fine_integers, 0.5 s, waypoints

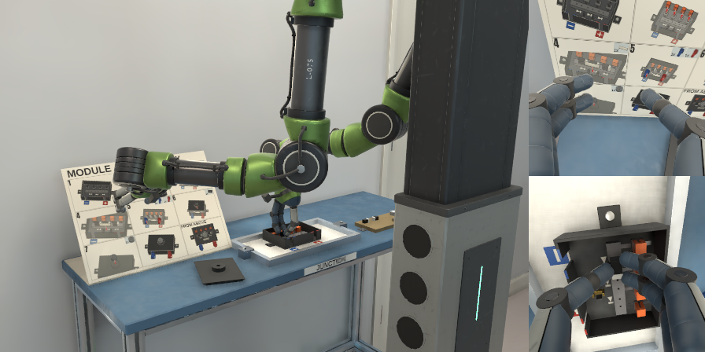R 475 -45 901, 10 2 -99, 99 0 10, 6, tips 0 -12 145, 12 11 146, -12 11 146. L 501 402 1060, 82 -3 -58, -3 -100 0, 50, tips 0 34 146, 12 -33 146, -12 -33 147. Base. Camera -689 898 1434, 78 -58 -24, -60 -80 0
47539,-4463,90090,21720,21813,1333,601,0,-1186,14478,1151,1140,14595,-1151,1112,14648,50084,40230,105999,27750,-393,14372,4979,0,3429,14553,1152,-3267,14645,-1151,-3254,14653,0,0,0

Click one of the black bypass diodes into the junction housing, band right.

47599,-4473,89555,21721,21813,1330,0,0,659,13645,1151,-422,13901,-1152,-597,13898,50133,40240,105974,27750,-398,14378,4998,0,3454,14556,1152,-3239,14650,-1151,-3229,14650,7,0,0
